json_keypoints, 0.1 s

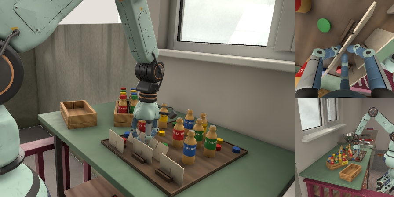R 415 1 35, -5 -3 -100, -99 10 5, 15, tips 0 -16 146, 13 8 147, -13 8 147. Base. Camera -105 -475 382, 71 65 -26, 68 -73 6
{"arm": {"points": [421.3, 5.0, 154.6, 432.2, -0.8, 34.0, 397.7, 2.6, 35.7], "thumb": [0.0, -15.5, 146.3], "index": [13.3, 7.7, 146.5], "middle": [-13.2, 7.6, 146.5]}, "base": [0.0, 0.0, 0.000]}

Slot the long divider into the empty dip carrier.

{"arm": {"points": [418.4, 5.3, 159.6, 425.5, -0.1, 39.2, 398.4, 2.6, 40.6], "thumb": [0.0, -11.5, 146.3], "index": [9.3, 5.7, 146.5], "middle": [-9.2, 5.6, 146.5]}, "base": [-0.2, 0.0, 0.000]}
